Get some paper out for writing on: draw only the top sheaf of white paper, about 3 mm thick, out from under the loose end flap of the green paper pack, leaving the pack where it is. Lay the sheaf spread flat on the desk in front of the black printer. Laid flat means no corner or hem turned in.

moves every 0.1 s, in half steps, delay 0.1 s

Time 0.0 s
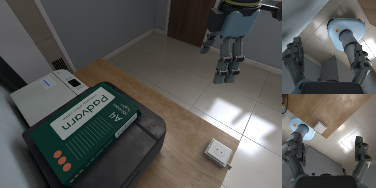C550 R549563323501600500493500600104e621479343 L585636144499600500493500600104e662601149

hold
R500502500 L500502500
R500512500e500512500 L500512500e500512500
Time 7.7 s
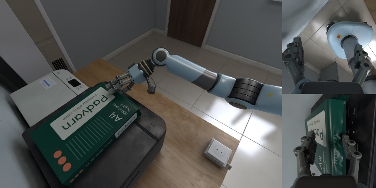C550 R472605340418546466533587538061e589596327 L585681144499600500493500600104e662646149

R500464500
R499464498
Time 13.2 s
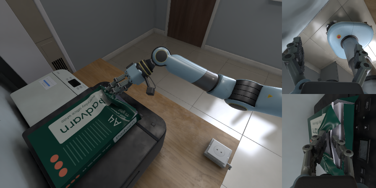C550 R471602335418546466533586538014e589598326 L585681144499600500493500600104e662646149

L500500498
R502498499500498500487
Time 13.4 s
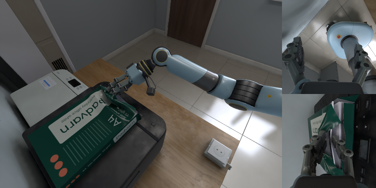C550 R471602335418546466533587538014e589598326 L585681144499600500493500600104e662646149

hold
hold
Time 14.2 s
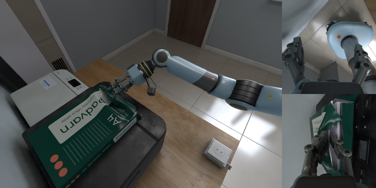C550 R471603336417541462529590533004e590598326 L585681144499600500493500600104e662646149

hold
hold
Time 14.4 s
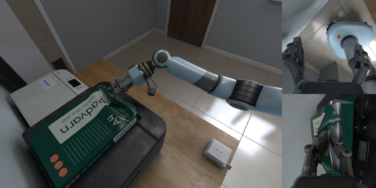C550 R471603335416540463529590533004e590599327 L585681144499600500493500600104e662646149

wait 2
R501500502
R504500507500500502500
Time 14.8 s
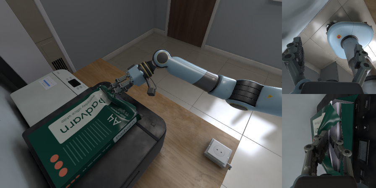C550 R471603336416540463529590533004e590599327 L585681144499600500493500600104e662646149

R506498508
R508498508
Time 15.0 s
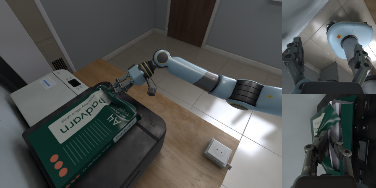C550 R471603336416540463528590533004e591599327 L585681144499600500493500600104e662646149

R508500510500500502500
R506500510
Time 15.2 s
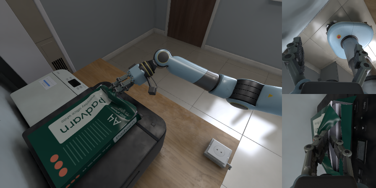C550 R472603337416540463528590533004e592599328 L585681144499600500493500600104e662646149

R506498508498500501500
R506498508
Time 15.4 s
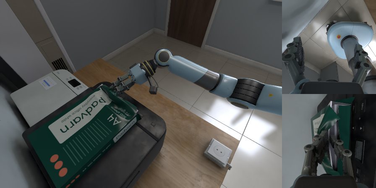C550 R473603338416539462527591533004e592598328 L585681144499600500493500600104e662646149

R508500510
R508500510
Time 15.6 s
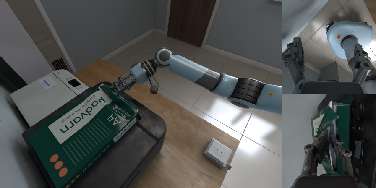C550 R473603339416538462527591532004e592598329 L585681144499600500493500600104e662646149

R506500510498502501500
R506500508
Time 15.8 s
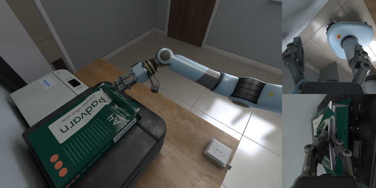C550 R474603340416538462527591532004e593598330 L585681144499600500493500600104e662646149

R505500505
hold
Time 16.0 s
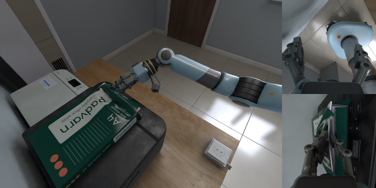C550 R475603340416537462526591531004e594598330 L585681144499600500493500600104e662646149

hold
R514494518
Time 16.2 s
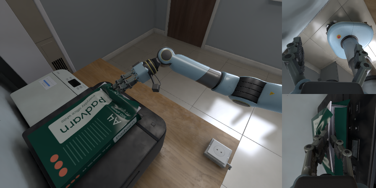C550 R475603341416537462526591531004e594598330 L585681144499600500493500600104e662646149

R531490536502500499500
R540484547505500497500
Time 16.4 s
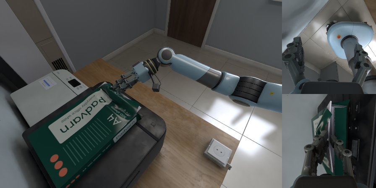C550 R477603343416538462527591531004e597597333 L585681144499600500493500600104e662646149

R544478549505502495500
R545464552508502494500
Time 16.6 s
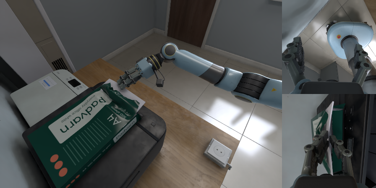C550 R481601348416540463528590533004e600595336 L585681144499600500493500600104e662646149

R547452552511500490500
R547444554511500488500
